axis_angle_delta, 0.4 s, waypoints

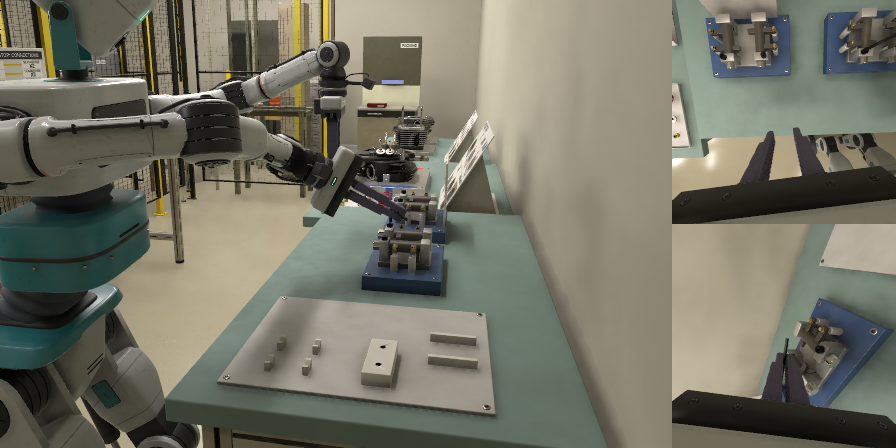R 624 165 980, 85 20 -48, -46 -13 -88, 5. L 470 420 1028, 0 0 -100, 0 -100 0, 34. Base. Camera 604 -969 1282, -9 96 -28, 100 9 0

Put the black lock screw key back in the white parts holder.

right position: 0.4 -2.1 2.8; rotation: 0.79 0.34 -0.50 12.4; gripper: 0.0
left position: 0.0 0.0 0.0
base: 0.0 0.0 0.0
